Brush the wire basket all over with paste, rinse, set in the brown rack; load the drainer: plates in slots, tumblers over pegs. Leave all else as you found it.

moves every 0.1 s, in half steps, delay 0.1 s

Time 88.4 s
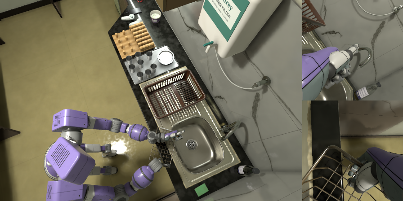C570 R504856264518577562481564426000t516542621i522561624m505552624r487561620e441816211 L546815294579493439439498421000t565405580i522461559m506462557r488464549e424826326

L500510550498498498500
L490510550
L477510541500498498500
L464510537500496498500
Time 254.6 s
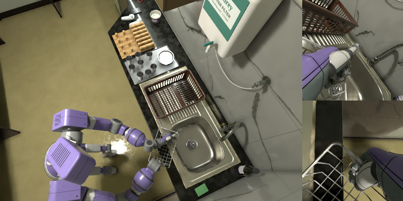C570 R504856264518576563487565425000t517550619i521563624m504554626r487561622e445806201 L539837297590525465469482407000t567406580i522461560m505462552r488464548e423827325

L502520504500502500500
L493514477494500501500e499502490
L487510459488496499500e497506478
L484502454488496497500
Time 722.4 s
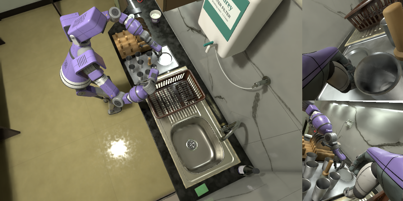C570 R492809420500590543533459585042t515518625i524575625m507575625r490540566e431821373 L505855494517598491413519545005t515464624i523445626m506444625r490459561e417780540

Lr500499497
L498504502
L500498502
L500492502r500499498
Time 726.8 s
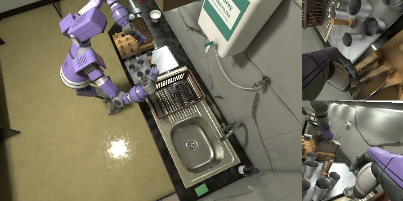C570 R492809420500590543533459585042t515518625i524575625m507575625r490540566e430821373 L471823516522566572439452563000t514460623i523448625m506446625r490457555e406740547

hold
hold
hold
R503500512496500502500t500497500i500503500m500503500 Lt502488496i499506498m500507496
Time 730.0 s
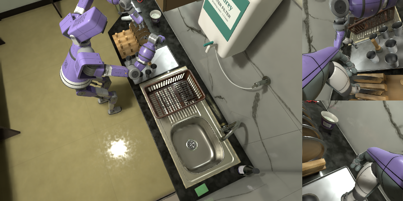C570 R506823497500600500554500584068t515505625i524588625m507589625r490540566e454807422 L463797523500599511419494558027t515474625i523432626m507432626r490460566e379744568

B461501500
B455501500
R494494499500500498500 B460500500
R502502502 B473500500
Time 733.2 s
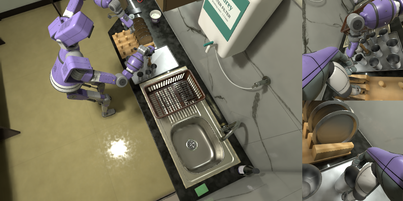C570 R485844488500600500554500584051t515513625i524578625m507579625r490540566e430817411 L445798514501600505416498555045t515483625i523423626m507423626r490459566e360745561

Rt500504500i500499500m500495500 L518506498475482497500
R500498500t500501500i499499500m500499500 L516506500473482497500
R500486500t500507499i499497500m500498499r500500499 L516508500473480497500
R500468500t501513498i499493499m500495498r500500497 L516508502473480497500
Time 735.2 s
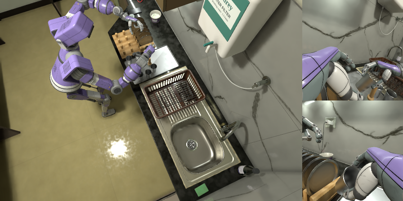C570 R483819485488572568573460556046t515514625i523576626m506575625r490542556e418829402 L461800514527555421404522483064t515493625i523414626m507414626r490459566e353775568

R495490491529500525500 L508502501470492500500
R493490491527500527500 L508504499470492502500
R493488493524500529500 L508504499470492502500
R493486495524498531500 L506504499468492502500
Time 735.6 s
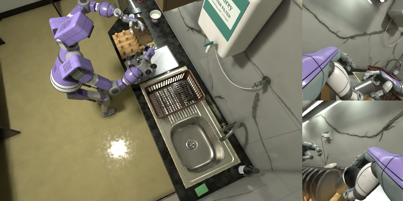C570 R481816484475553581581465547046t515514625i523576626m506575625r490542556e414832402 L463800514532537413405516472064t515493625i523414626m507414626r490459566e352783567

R493484495524498531500 L506504497468494502500e496560486
R492482497522498532500 L507504495468494500500
R492478499520498532500 L507506495468494502500
R492476501520498532500 L507504493470494502500e500554480
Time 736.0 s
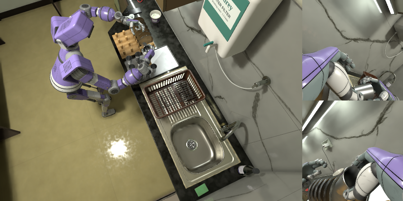C570 R479811483464531588587477544046t514514625i523576626m506575625r490542556e413833404 L464800513536515408407507465064t515493625i523414626m507414626r490459566e352795564

R491472505520500532500e496504497 L506504487472496501500e501554478
R489470509518502532500e497504490 L509504479478496501500e507544477
R489468509516504532500 L514500466486498500500e516526482
R489468511516504528500 L517500458e525510487
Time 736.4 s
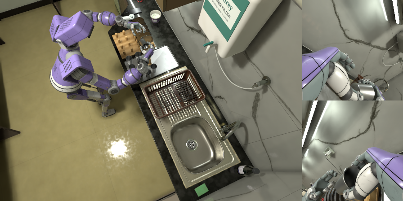C570 R477804485460509591591493540046t514514625i523576626m506575625r490542556e412834404 L466800509538501408408500462064t515493625i523414626m507414626r490459566e353804560

R493476511513504521500e493504505 L519500457e525498491
R497484506507502511500e500500496 L517500462
R498494502e501498494 L514500468
L510502471
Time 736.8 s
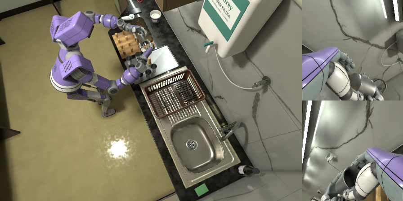C570 R476800486461500592592500539046t514514625i523576626m506575625r490542556e411835404 L470800500538500407407500462064t515493625i523414626m507414626r490459566e359804558

R500500500500500500500 L508500481
L504502487
L503500494
hold
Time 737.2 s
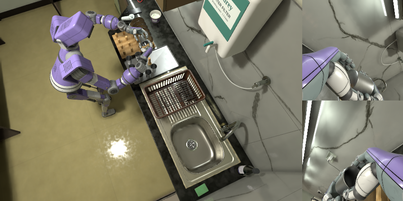C570 R476800486461500592592500539046t514514625i523576626m506575625r490542556e411835404 L471800497538500407407500462064t515493625i523414626m507414626r490459566e361803557

hold
hold
Lt500495500i500504500m500506500
Lt500489500i500509500m500511500
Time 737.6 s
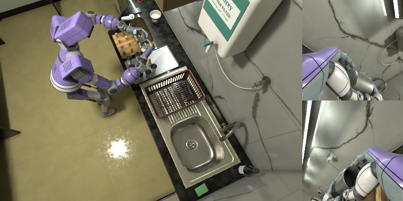C570 R476800486461500592592500539046t514514625i523576626m506575625r490542556e411835404 L471800497538500407407500462063t515492625i523415626m507415626r490459566e361803557

Lt500489500i500510500m500512500
Lt500489500i500511500m500512500
Lt500502500i500506500m500506500
Li500506500m500501500
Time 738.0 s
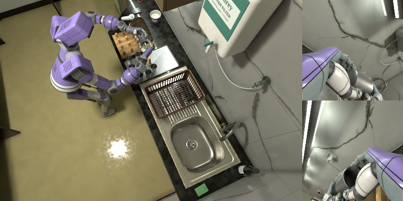C570 R476800486462500592592500538046t514514625i523576626m506575625r490542556e411835404 L471800497538500407407500462043t515485625i524427626m507427626r490459566e361803557

Lt501495499i500502499m499503499r500500499
Ri500492498m501493499r500501500 Lt501487498i500504499m499504498r500500497
Lt501483497i499506498m499507497
Lt501486498r500500497
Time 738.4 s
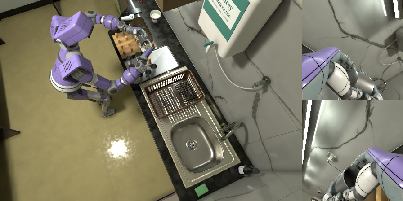C570 R476800486461500592592500539046t514514624i524576625m507575626r490543556e411835404 L471800497538500407407500462041t515484624i524428625m506428625r490459564e361803557

Lt501485498i499509498m500509498r500500497
Lt501487498i499508498
Lt501485498r500500497
Lt501489498i500506499m500506498r500499497
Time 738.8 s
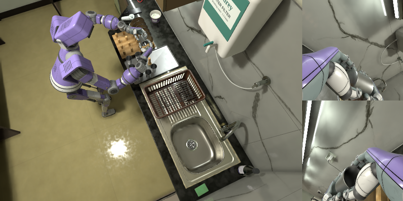C570 R476800487461500592592500539046t514514624i524576625m507575626r490543556e411835404 L471800497538500407407500462041t514484624i523429625m506429625r490459561e361803557

Lt501489499
Lr500499497
hold
hold
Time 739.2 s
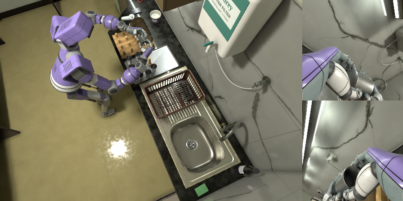C570 R476800486461500592592500539046t514514624i524575625m507575626r490543556e411835404 L471800497538500407407500462041t515485624i524429625m506429625r490458557e361803557

Lm500506499r500499499
hold
hold
Rt501508499i499496499m500496499
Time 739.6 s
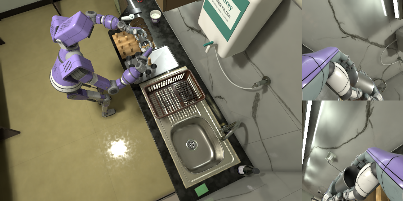C570 R476800486461500592592500539046t514514624i524575625m507575626r490543556e411835404 L471800497538500407407500462041t515485624i524429625m507428626r490457556e361803557

Rt500501500i499500500m500499500
Rt500499500i500501500m500501500
Rt500499500i500502500m500502500
Rt500498500i501502500m500503500
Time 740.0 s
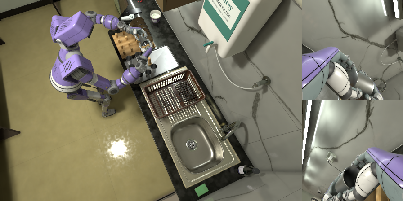C570 R476800486461500592592500539050t514512624i524577625m507577626r490543556e411835404 L471800497538500407407500462041t515485624i524429625m507429626r490457556e361803557

Rt500498500i500503500m500503500
Rt500493500i500509500m500510500r500498504
Rt501493500i500510500m500510500r500499505
Rt501496500i500508500r500499506
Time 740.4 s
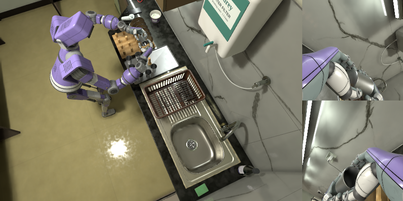C570 R476800486461500592592500539064t514506625i524585625m507585626r490542559e411835404 L471800497538500407407500462041t515485624i524429625m507429626r490457556e361803557

Rr500499506
Rr500499505
Rr500499504
hold
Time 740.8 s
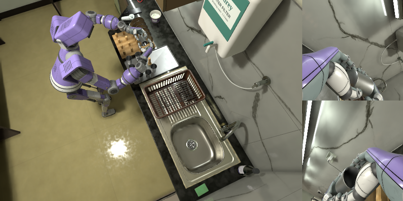C570 R476800486461500592592500539068t515505624i524588625m507588626r490541565e411835404 L471800497538500407407500462041t515485624i524429625m507429626r490457556e361803557

hold
R502500498
R503500492
R507498479 L495500511
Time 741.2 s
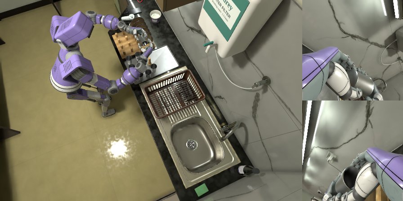C570 R476800486461500592592500539068t515505624i524588625m507588626r490540566e411835404 L471800497538500407407500462041t515485624i524429625m507429626r490457556e361803557

R514498466498502500500 L487500528502500500500
R515500462492502501500 L479502539508504499500
R512498468482504500500 L471506546518508498500
R509494477474506499500 L468508548528512497500
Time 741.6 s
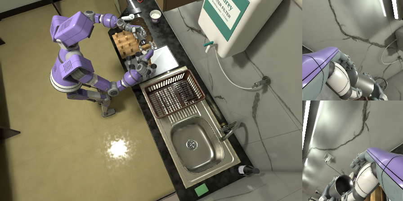C570 R479800478463506593593503537068t515505624i524588625m507588626r490540566e413833398 L467801505535506407406504465041t515485624i524429625m507429626r490457556e355803559

R504494485469506498500 L465510547532514496500
R503498490467506496500 L465512543534516496500
R503500488467508496500 L465512541536518496500
R500504486465508494500 L465510541535518494500
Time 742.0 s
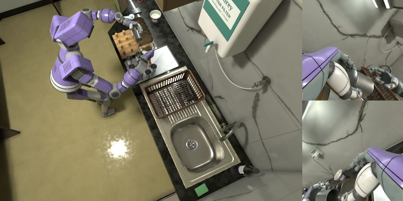C570 R480800475469529591595509530068t515505624i524588625m507588626r490540566e419827392 L459804514525529408403514478041t515485624i524429625m507429626r490457556e350800563

R498506484465506494500 L467512540536518496500
R498508484467506492500 L466512538536518496500
R498512482467506492500 L466510538536518496500e488472514
R500516482467504492500 L466512536534518498500e488472514
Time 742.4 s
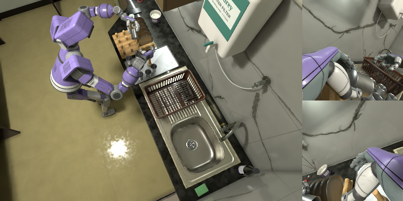C570 R480803472475552582597511523068t515505624i524588625m507588626r490540566e423822387 L451808523515552416402522496041t515485624i524429625m507429626r490457556e347795565

R500520480467504490500 L466512538536516498500e489474511
R500524480466502488500 L468514536534516498500e489478507
R502524480466502488500 L468512534534518496500
R504528479469502490500 L466514534536518496500
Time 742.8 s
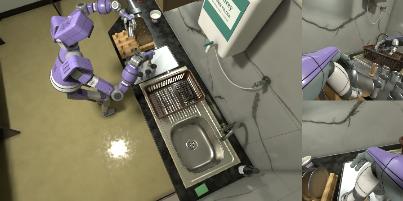C570 R480809467482573566598508518068t515505624i524588625m507588626r490540566e426817384 L444811532507572430404523514041t515485624i524429625m507429626r490457556e344790567

R505530479467502490500 L466514536536518498500
R508532481466500488500 L466514534536518498500
R512534482466500488500 L468514534536518498500
R514534484467500490500 L468514532534518498500
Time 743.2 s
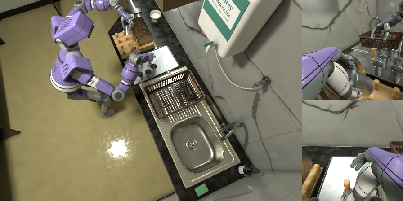C570 R482816461489588546599504516068t515505624i524588625m507588626r490540566e428814382 L436815540501588452407519533041t515485624i524429625m507429626r490457556e341786569

R518534486467502490500 L468516534534518498500
R523534487467502490500 L466516534536518496500
R527534489467500492500 L468516534536518496500i498505499m500506498
R529532490467502492500 L468518534534518498500
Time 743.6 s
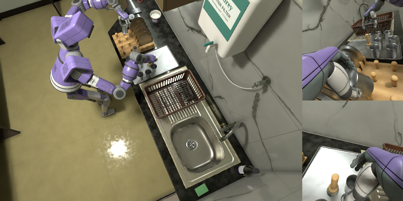C570 R487824458495597523599501515068t515505624i524588625m507588626r490540566e431811385 L429819549499597476413511549041t515485625i524429625m507429626r490457556e337784570

R534530494467502492500 L468518534534518498500
R530524496471502493500 L473516529530516496500
R522516497477502497500 L481512523522512497500
R512508499488500497500 L487508512512506499500
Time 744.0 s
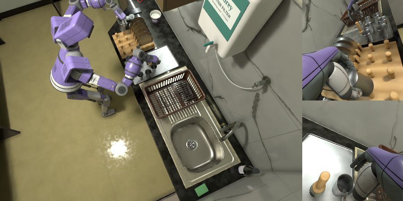C570 R493829456499600502599500513068t515505624i524588625m507588626r490540566e434809390 L424823556500600497420501560041t515485625i523429625m507429625r490457556e333782570

hold
R502502498
hold
hold
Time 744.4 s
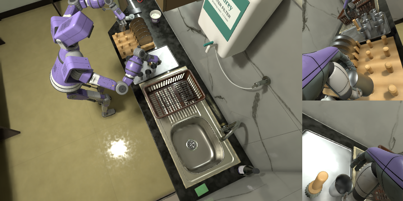C570 R494830455500600500599500513068t515505624i524588625m507588626r490540566e434808391 L423823556500600500420500560041t515485625i523429625m507429625r490457556e332782571

hold
R500508500 L502512498504500498500
R500520500 L503526496507500495500
R500536500 L503546496507500495500
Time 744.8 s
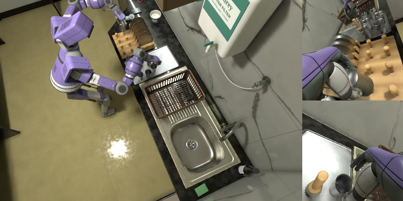C570 R494832455500600500599500513068t515505624i524588625m507588626r490540566e433809391 L423826556502600502420500560041t515485625i523429625m507429625r490457556e332782570

R502546500 L502558498505500495500e494508499
R500548500 L502560498
R500542500 L500552500
R500532500 L500538500
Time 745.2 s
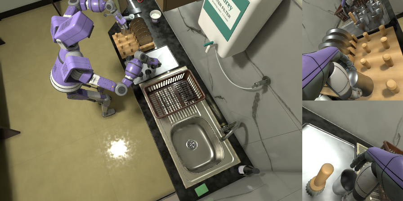C570 R494842455500600500599500513068t515505624i524588625m507588626r490540566e431813390 L424838556504600504420500560041t515485625i523429625m507429625r490457556e331785570

R500516500 L500520500
hold
R500502500
hold
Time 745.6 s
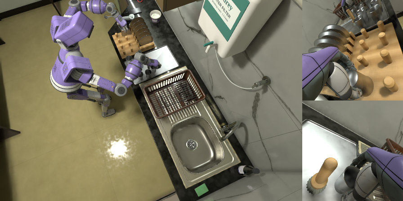C570 R495844455500600500599500513068t515505624i524588625m507588626r490540566e430814390 L424841556504600505420500560041t515485625i523429625m507429625r490457556e331786570

hold
Rt500502500i500497500m499497500 L500500500t500491499i500503500m500504499
Rt500508500i500492500m499491500 Lt500497500i500501500m500502500
Rt500511500i500488500m500488500 Lt500501500i500499500m500499500
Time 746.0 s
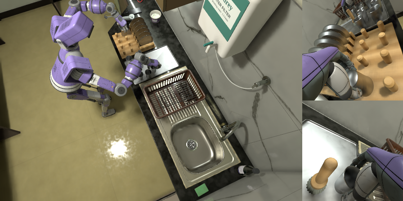C570 R495844455500600500599500513063t515507625i524585625m506585626r490540566e430814390 L424841556504600505420500560042t515485625i523428626m507428626r490457556e331786570

Rt500511500i500488500m500488499 Lt500502500m500499500
Rt500510500i500495500m500494499 Lt500502500i500498500m500498500
Rt500499500i499499500m500499500 Lt500502500i500497500m500498500
Rt500505499i499498499m500498499r500500499 Lt500505500i500492500m500493500r500501501
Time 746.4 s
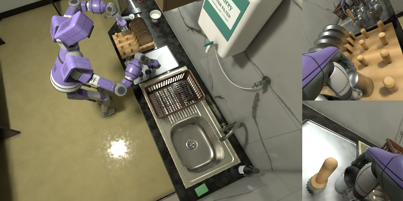C570 R495844455500600500599500513048t515514625i524578626m506577626r490540566e430814390 L424841556504600505420500560046t515488625i523426625m507426626r490457556e331786570

Rt501511498i499494499m500494498r500500497 Lt500508500i500488500m500487500r500501505
Rt501515498i499493499m500493498 Lt500505500r500503506
Rr500500497 Lt500502500m500493499r500502506
Rt501515498i499492499m500492498r500500497 Lr500501505
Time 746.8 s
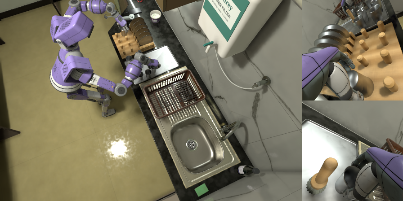C570 R495844455500600500599500513047t515515624i524577625m506576625r490540563e430814390 L424841556504600505420500560064t514494625i523415625m507414626r490460562e331786570

Li500499500r500500504
Rm500492499r500500497
hold
Rr500501497 L500498500
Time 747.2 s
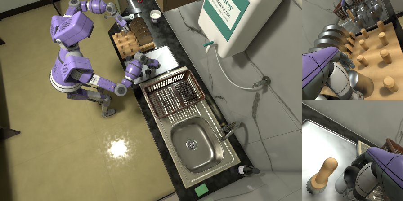C570 R495844455500600500599500513046t515515624i524577625m506576625r490541560e430814390 L424841556504600505420500560064t514493625i523414625m507414625r490460566e331786570

L500490500
R500498500 L500478500
R500488500r500501498 L500456500498500500500
R500472500 L504438500494498501500
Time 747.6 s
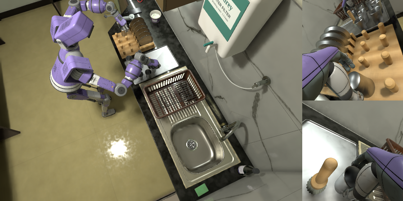C570 R495843455500600500599500513046t515515624i524577625m506576626r490542557e430814390 L424836556504600504420501560064t514493625i523414625m507414625r490460566e331785570

R500446500 L507436495484494502500
R500426500 L513444492474488503500
R500420498504500501500 L521452489468484504500
R498432498511498505500e517472494 L525460487466484504500
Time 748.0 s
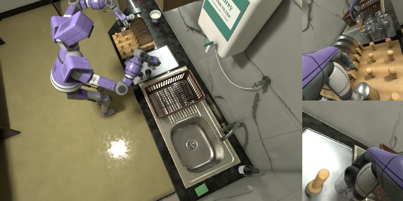C570 R494829455500600501599500513046t515515624i524577625m506576626r490542556e434809391 L426823554502599488416508553064t514493625i523414625m507414625r490460566e334783570

R500448496521498505500 L528464482464482504500e524500499
R497462494529496507500 L530468480466482504500
R495470495533494508500 L532470480466482504500
R493474493535494510500 L532474478464482504500
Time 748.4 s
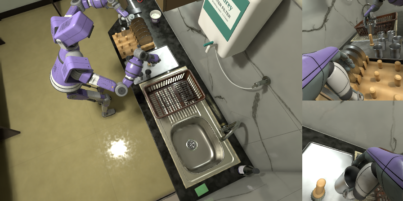C570 R494820455495598521599502516046t515515624i524577625m506576626r490542556e433807386 L433816549502593463409517538064t514493625i523414625m507414625r490460566e338784570

R494474497537494510500 L534474478464482504500
R492478499535494508500 L533476476466482504500
R490480501535494508500 L535478474466482504500
R488480503537494508500 L535480474464482504500
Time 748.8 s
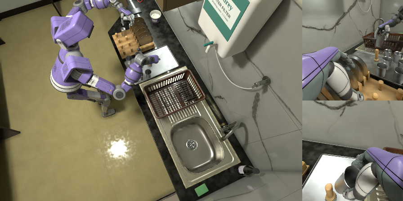C570 R491814456488588546598503522046t515515624i524577625m506576626r490542556e430811381 L440810542505580440404521520064t514493625i523414625m507414625r490460566e343787569

R487480506537494508500 L535480472464482504500
R483482510537494508500 L535482470464482504500
R482482514537492508500 L534484468464482504500
R482484518535492508500t500515498r500501500 L533488470466482504500e507512495
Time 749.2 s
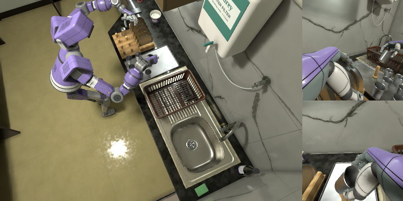C570 R488809459480572567596501527046t515515624i524577625m506576626r490542556e425816379 L448805535511562422402520502064t514493625i523414625m507414625r490460566e346790567

R481486523535494508500 L532490468466482502500e507514495
R479488529537494508500 L532490466464482502500e507518493
R478488535537494510500 L532492462462484505500
R478490537535494510500 L530492464464484504500
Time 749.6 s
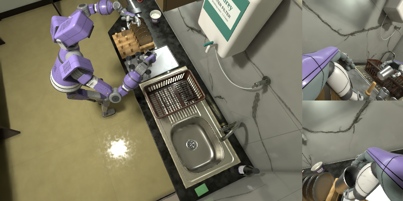C570 R483805465473550582595499532046t514515624i524576625m506576626r490543556e420823382 L455802527521540411402515484064t514493625i523414625m507414625r490460566e348794565

R477492545536492512500 L529496460464482502500
R480490549536494512500 L527496460464482502500
R480492553536494514500 L527500456464484502500
R483492555534496514500 L525502457466484500500
